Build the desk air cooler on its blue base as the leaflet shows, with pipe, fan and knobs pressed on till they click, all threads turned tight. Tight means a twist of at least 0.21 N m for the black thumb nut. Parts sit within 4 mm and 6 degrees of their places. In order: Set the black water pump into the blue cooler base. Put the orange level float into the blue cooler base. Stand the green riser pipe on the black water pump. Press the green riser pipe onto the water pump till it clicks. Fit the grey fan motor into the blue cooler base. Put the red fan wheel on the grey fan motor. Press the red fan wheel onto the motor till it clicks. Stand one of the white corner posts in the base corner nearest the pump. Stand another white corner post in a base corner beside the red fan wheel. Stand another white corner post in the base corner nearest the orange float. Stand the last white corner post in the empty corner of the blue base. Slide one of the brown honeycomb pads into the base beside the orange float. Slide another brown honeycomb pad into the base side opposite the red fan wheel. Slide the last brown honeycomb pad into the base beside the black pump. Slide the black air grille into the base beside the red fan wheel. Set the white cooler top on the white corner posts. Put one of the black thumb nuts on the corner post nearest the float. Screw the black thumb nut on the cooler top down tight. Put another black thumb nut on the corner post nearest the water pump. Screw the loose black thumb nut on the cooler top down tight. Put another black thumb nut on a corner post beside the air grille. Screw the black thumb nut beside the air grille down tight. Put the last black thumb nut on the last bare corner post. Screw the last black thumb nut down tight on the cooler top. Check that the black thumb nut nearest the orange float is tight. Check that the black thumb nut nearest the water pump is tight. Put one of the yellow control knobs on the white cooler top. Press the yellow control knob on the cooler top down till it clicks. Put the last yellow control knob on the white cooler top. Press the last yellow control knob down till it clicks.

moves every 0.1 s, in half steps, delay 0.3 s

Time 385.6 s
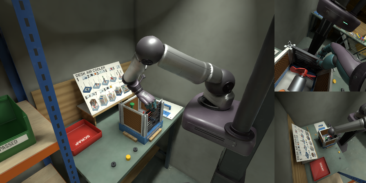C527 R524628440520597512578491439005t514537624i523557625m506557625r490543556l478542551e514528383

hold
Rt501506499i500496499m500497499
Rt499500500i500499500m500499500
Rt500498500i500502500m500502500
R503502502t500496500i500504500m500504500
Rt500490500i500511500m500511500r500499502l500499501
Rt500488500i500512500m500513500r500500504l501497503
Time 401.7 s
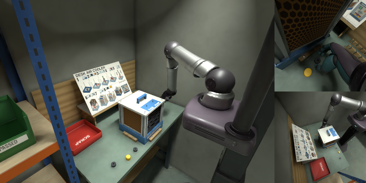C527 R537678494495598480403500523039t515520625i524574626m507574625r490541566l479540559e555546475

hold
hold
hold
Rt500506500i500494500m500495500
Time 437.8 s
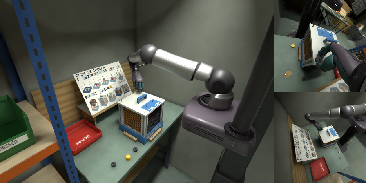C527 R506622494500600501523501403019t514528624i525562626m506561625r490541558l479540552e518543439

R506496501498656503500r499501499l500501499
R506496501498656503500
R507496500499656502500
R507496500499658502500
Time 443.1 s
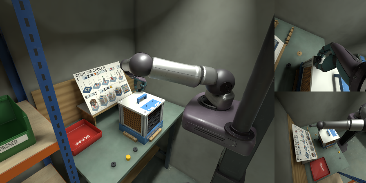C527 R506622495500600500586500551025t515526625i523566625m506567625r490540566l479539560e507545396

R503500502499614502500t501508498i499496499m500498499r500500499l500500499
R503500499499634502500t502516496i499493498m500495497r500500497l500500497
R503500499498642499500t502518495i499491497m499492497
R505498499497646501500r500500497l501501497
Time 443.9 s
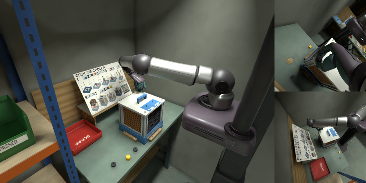C527 R506622495499600501590501456019t515530624i524563625m506565625r490540562l479540556e509551420

R503496499499648502500r500501497l500500498e560428571
R503496499499650502500
R503498499499650502500
R503498499498650503500t504517495r500501499l500501499
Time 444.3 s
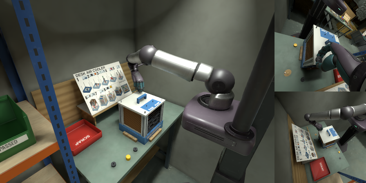C527 R506622495500600501534501406019t514529624i524563625m506564625r490540559l479540554e517545438

R503498499498650503500
R503498499499650502500
R501498498499650502500t504517495m499492497r500501499l500501499
R503498499500650500500t503515496m499493497
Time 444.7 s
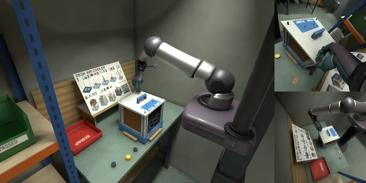C527 R506622495500600500459500409019t514530624i524563625m507565625r490541557l478541552e523535443

R504498498500648500500t503517495m499492497r500501499
R504498498500648500500m500493497
R504498498500642500500e488454401
R504496498502606501500
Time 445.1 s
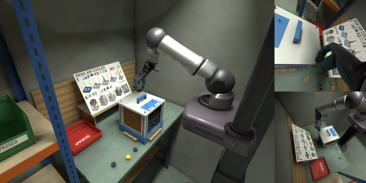C527 R506622495500600500407500464019t516529624i524563625m506564625r490542556l478542551e524524436

R504496498502564501500
hold
hold
Rt503512497i498494498m500495498r499501500
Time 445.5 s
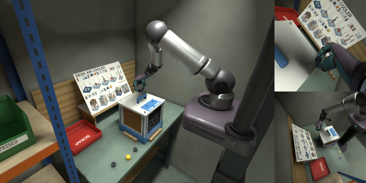C527 R506622495500600500405500531019t515529624i524563625m506564625r490543556l478542551e523516423

hold
Rt502509498i499495499m500496499
R503494499500496500500t501503499i500498499m500498499r501500500
R503492499500488500500t500499500i500501500m500501500r501499500
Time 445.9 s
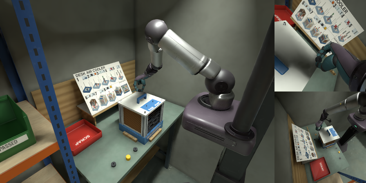C527 R506622495500600500407500538020t515529624i524564625m506564625r490543556l478542551e523515420

R503492499500470500500t500497500i500503500m500503500
R503492499500450500500t500495500i500505500m500505500
R503496499500438500500t500494500i500507500m500506500r500499502l501498504
R502500501500436500500t500496500i500505500m500504500r500498506l500499503
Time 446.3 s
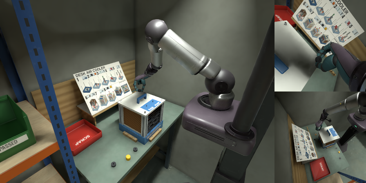C527 R506622495500600500406500535023t515528624i524565625m506566625r490543556l478542551e523515420

R503502502500442500500r499500505l501498506
R503502499500448500500r499499503l500499503
R504504500499464502500r500500502l500500503
R503502499i499500500r500500502l500500502
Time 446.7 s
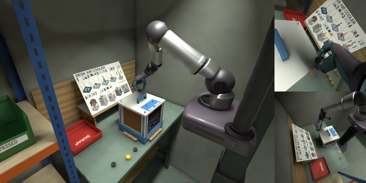C527 R506621495500600501400500506034t515522624i524572625m506572625r491541560l478540554e524517426

Rr500500502l501499502
Rr500500502l501500502
Rr500500502
Rr500500502l500500501
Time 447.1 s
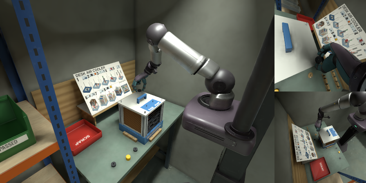C527 R506622495499600500401499487035t515522624i524572625m506572625r490541563l478539558e524519431

hold
Re512488507
Re531470519
Re548456529
Re558452535
R503498499e563454538
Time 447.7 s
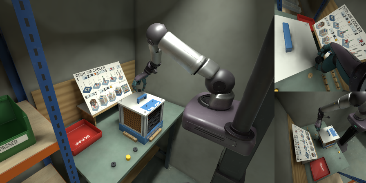C527 R506622495499600500401499487035t515522624i523572625m506572625r490541566l479539560e525519432

Rt500505500i500495500m500495500e561458537
R501498498501500498500
Rt500505500i500495500m500495500
Rt500504500i500495500m500495500
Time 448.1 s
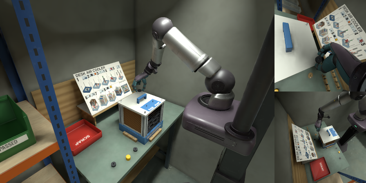C527 R506622495499600500401499487035t515522624i523572625m506572625r490541566l479539560e533512436

R502500497500504500500t500504500i500495500m500495500
R504500498500522500500t500499500i500494500m500495500
R503500499500548500500t500502500i500498500m501500500
R503500499500582500500t502515496i499493497m500495497r500500499l500500499
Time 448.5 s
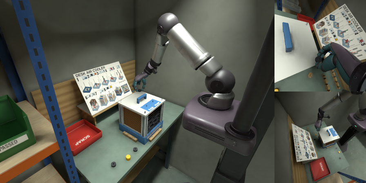C527 R506622495500600500401500487024t515527624i523566626m506566625r490541566l479539560e538509439

R503500499500608500500t504528490i498488495m500489494r500500497l501500497
R503498499500626500500t505535486i498484494m499485493
R503498499500634500500t505533486r500500497l501501497
R501498498500638500500t506533486i497484494r500500497l501500497
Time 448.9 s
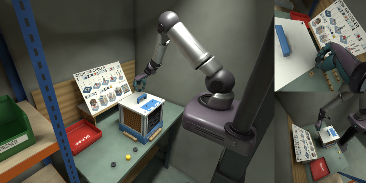C527 R506622495500600500400500505021t514527625i524563626m506564625r490541566l479539560e538507436

R501498498500640500500m499486494l500500498
R503496499502642501500r500500497l500500498
R503496499502642501500
R503496499503642499500t509533486r500501497l500501498
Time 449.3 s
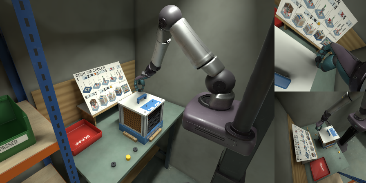C527 R506622495500600500424500566018t513529624i525562625m506562624r490541562l479540556e537502425

R504498498500636500500
R504498498500616500500
R504498498500592500500t512533485m500485493r500501498l500501498
R504498498498572499500
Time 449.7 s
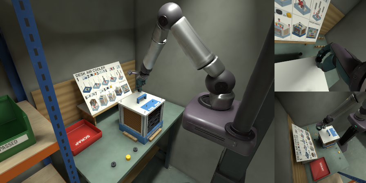C527 R506622495500600500487500599018t511529624i524562625m505563625r490541559l479540553e535501418

R504498498498558499500
R504498498498542499500t515533486m499483492r499501499l500501500
hold
R507498497500512500500
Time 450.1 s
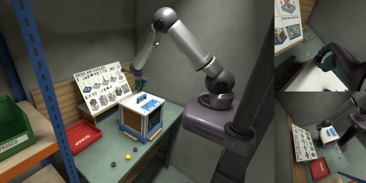C527 R506622495500600501540499592018t509530623i524562625m506564625r490542556l478541551e530505418

Rt511532486m498480491
hold
hold
R505498499500516500500
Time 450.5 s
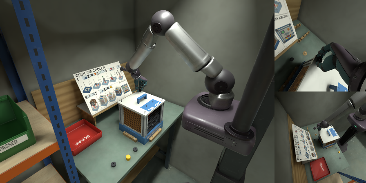C527 R506622495500600500556500583017t513531624i524561625m507565625r490543556l478542551e529507419

R503498499500530500500
R502498501500542500500i496484494m502482492
R503498499500546500500
R503498499500536500500
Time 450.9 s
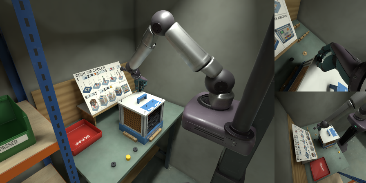C527 R506622494500600500557500582017t515531624i524561625m504564625r490543556l478542551e529507419

hold
Rt513531486m498480490
hold
hold
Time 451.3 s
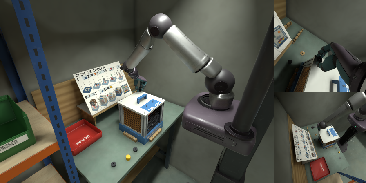C527 R506622495501600500573499569017t512531623i525561625m507565626r490543556l478542551e526510420

hold
Rt512524491i497488496m502486494
Rt504508498i499496499m501495498
Rt500499500i500501500m500501500
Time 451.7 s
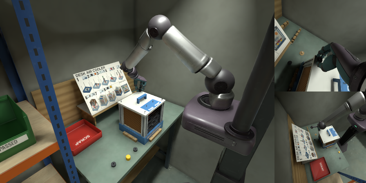C527 R506622495501600500575499566017t512531623i524562625m504565625r490543556l478542551e526511421

Rt500497500i500503500m499503500
Rt501495500i499505500m499504500
Rt502490501i500510500m501509500r500500503l501498503
Rt503492501i499510500m502505500r500499504l500499503
Ri499506500m502502500r500498507l500499504
Rt502499500i499501500r500500504l500499502
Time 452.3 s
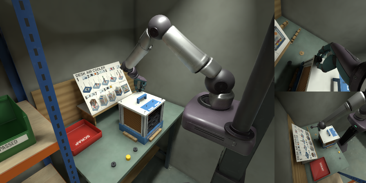C527 R506622494501600500576499565026t512527624i524567625m503569625r490543556l478542551e526511421

Ri500498500m501499500r500501504l500500502
R503494502r500500502l501498503
R504478500r500500502
R504458500l501499503
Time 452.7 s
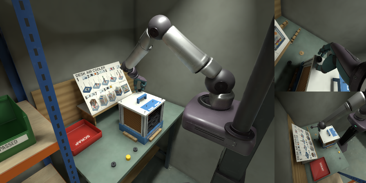C527 R506622494501600500576499565038t515521624i523574625m505573625r490541562l478540555e526511421

R503444499r500499501e525468497
R503440499r500499501e528468496
R502454501e522478499
Re511488497
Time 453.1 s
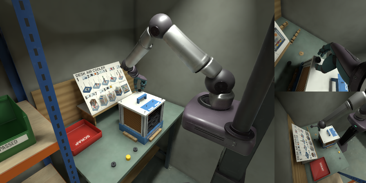C527 R506619494501600500576499565037t515521624i524572625m506573625r490542565l479539559e527510421

hold
hold
hold
hold
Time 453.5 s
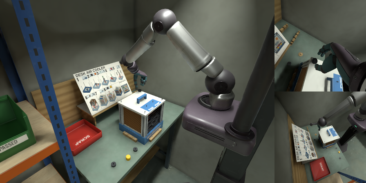C527 R506612495501600500576499566037t515521624i524572625m506573625r490541566l479539559e530506420

B500495500
B499483500
B498467500
B498457500
R510498506 B498457500
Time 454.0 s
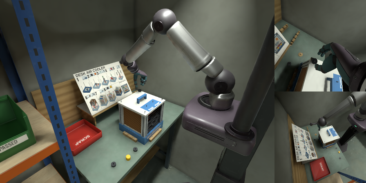C527 R506612495501600500576499566037t515521624i524572625m506573625r490541566l479539559e531506420

B499469500
B499486500
hold
hold
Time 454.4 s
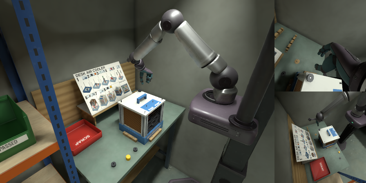C527 R518612509500600500576500565037t515521624i524572625m506573625r490541566l479539559e541505432

hold
hold
hold
hold
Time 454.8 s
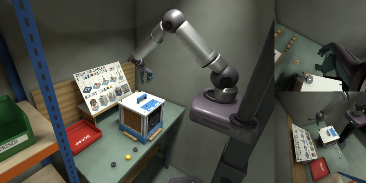C527 R517612508501600500575499566037t515521624i524572625m506573625r490541566l479539559e543505434

hold
hold
R496480500498476499500t500499500i500502500m500501500
R486460501497452498500
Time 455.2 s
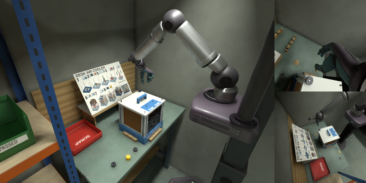C527 R518612509501600500576499565037t515521624i524572625m506573625r490541566l479539559e543505434

R472448499496426495500
R459448498496408495500t500499500
R443462498497400493500
R428474498499394495500
R417494498500394493500
